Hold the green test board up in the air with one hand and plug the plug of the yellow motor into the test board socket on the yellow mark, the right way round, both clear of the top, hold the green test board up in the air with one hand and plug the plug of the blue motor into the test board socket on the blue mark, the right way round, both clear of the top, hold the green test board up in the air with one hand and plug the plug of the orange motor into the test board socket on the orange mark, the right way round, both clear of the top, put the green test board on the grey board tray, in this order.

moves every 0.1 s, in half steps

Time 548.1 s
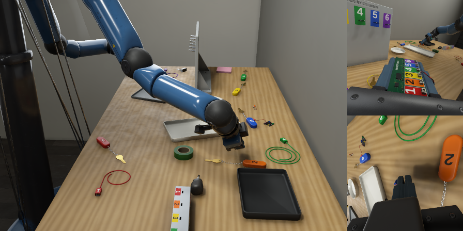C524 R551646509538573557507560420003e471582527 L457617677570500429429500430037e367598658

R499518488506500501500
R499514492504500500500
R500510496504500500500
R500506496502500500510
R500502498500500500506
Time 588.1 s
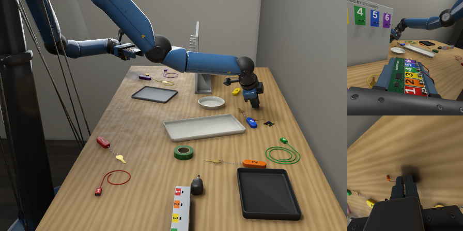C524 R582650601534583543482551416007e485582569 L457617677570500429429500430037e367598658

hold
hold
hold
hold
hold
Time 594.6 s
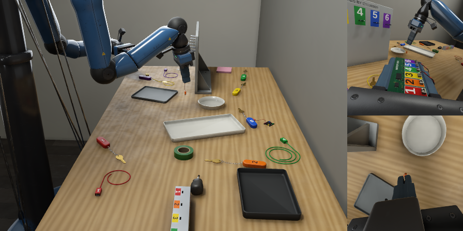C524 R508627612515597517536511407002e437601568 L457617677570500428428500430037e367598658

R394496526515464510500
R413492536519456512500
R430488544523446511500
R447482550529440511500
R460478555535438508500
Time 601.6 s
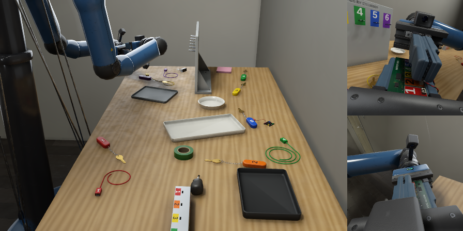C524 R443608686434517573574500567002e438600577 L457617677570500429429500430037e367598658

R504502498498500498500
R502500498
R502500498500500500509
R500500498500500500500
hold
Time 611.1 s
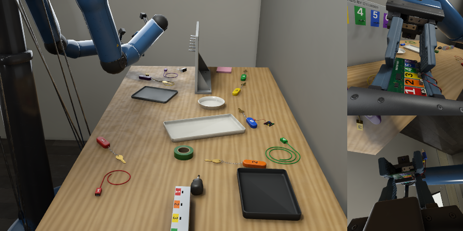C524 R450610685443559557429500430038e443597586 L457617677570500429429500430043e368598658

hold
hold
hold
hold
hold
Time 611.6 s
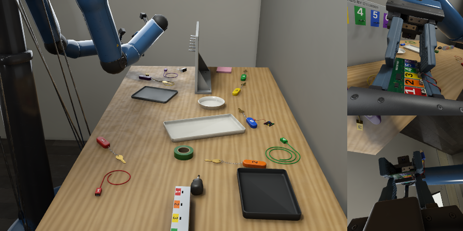C524 R450610685443559558429500430038e443597586 L457617677570500429429500430043e368598658

R500496498
R504492496
R511488489
R520484482500504500500 L498500500
R526482477498512498500 L494502505
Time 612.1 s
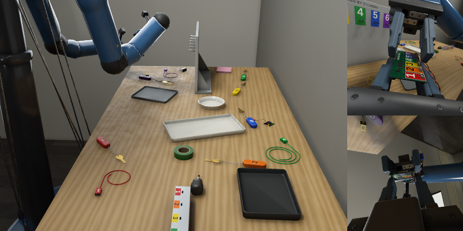C524 R453608682445559559427500432038e443597585 L457617677570500428428500430043e368598658

R528482477496522496500 L489502509
R526484483494538497500 L484500516
R521484490492552497500 L480502520
R517486494494560497500 L477502525
R515492492496562496500 L475502527500498500500
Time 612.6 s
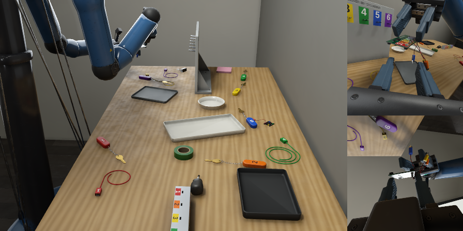C524 R460604678481565574403499475038e434600573 L451617684570500429429500430044e367598661

R516502478498556496500 L477500533500494500500
R518512464502546498500 L482500538500490500500
R518526448504536500500 L487498544500484500500
R519538438502528500500 L493496545500478500500
R521542431502524498500 L496496541500480500500
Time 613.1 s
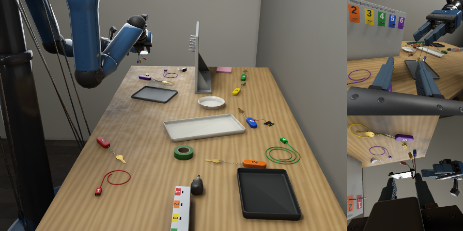C524 R465610665505564577400500507038e425601558 L448617694580500439439500420044e365598661

R521544431504522498500 L495496531500484500500
R521544431504524500500 L498498518500490500500
R520544429504524500500 L501500508500496500500
R520544429504522500500
R521544431506522499500
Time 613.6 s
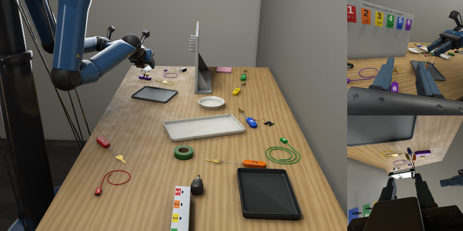C524 R471622646522561577404500528038e411596539 L448617698583500444444500417044e364598661

R519538438506520497500
R514532448504516498500
R510524463502512500500
R507514475502508500500
R505506487500504500500
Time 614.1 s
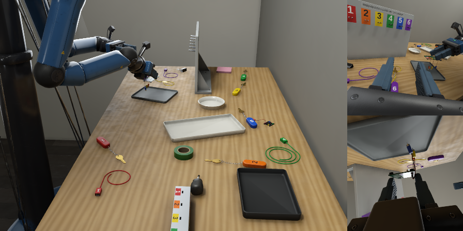C524 R474629635532558575408500539038e400591534 L448617698583500444444500417044e364598661

hold
hold
hold
hold
hold
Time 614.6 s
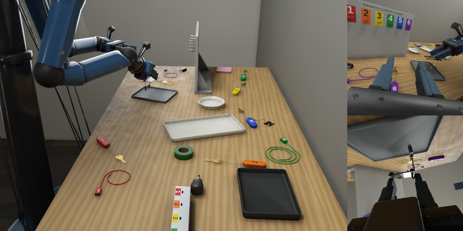C524 R474629635532558575408500539038e400591534 L448617698583500444444500417044e364598661

hold
hold
hold
hold
hold
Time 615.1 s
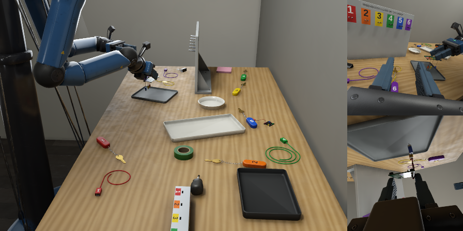C524 R474629635532558575408500539038e400591534 L448617698583500444444500417044e364598661

hold
hold
hold
hold
hold
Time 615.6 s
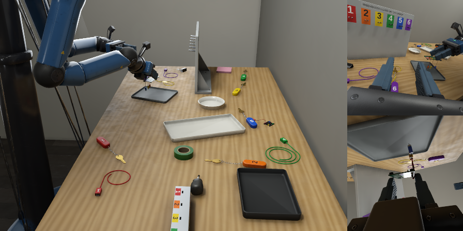C524 R474629635532558575408500539038e400591534 L448617698583500444444500417044e364598661

hold
R504506502
R510514501
R514524500
R516532500
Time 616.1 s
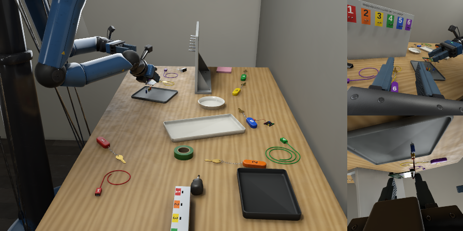C524 R476633635532558575408499539038e400592536 L448617698583500444444500417044e364598661

R518538502
R518542500
R512542501
R510536501
R508530499
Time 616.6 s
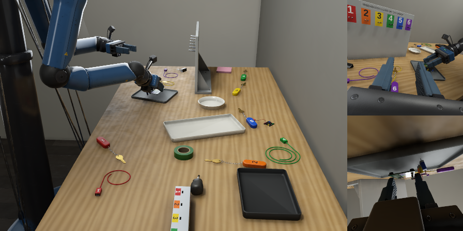C524 R480644636532558575408499539038e402594540 L448617698583500444444500417044e364598661

R506524499
R504518500
R504512500
R504506498
R502504498
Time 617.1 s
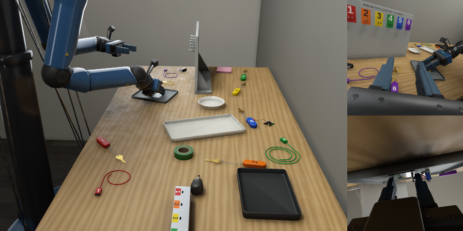C524 R481647636532558575408500539038e403595542 L447617698583500444444500417044e364598661

hold
hold
hold
hold
hold
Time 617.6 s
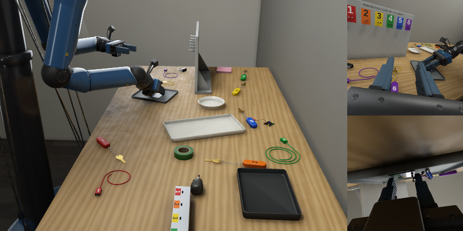C524 R481647636532558575408500539038e403595542 L447617698583500444444500417044e364598661

hold
hold
hold
hold
hold
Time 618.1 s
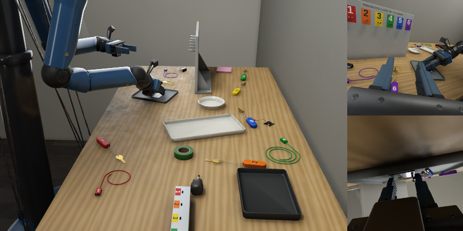C524 R481647636532558575408500539038e403595542 L447617698583500444444500417044e364598661

hold
hold
hold
hold
hold
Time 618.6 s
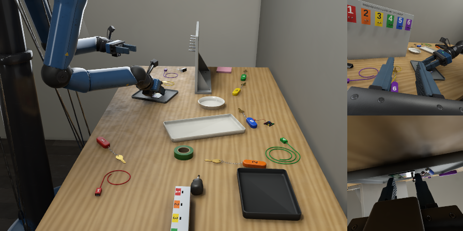C524 R481647636532558575408500539038e403595542 L447617698583500444444500417044e364598661

hold
hold
hold
hold
hold
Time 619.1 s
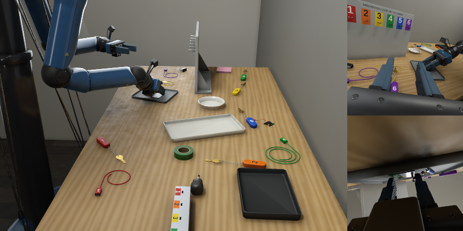C524 R481647636532558575408500539038e403595542 L447617698583500444444500417044e364598661

hold
hold
hold
hold
hold
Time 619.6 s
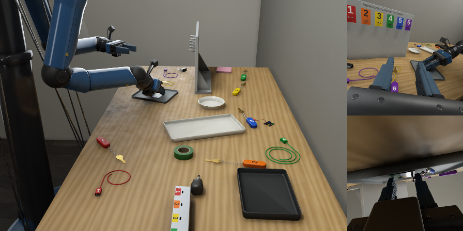C524 R481647636532558575408500539038e403595542 L447617698583500444444500417044e364598661

hold
hold
hold
hold
hold
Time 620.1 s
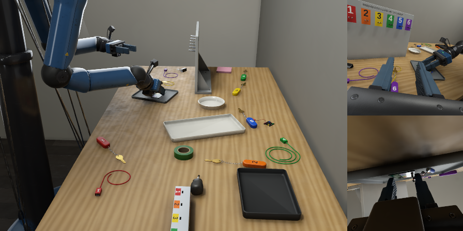C524 R481647636532558575408500539038e403595542 L447617698583500444444500417044e364598661

hold
hold
R500500500500500500500
hold
hold
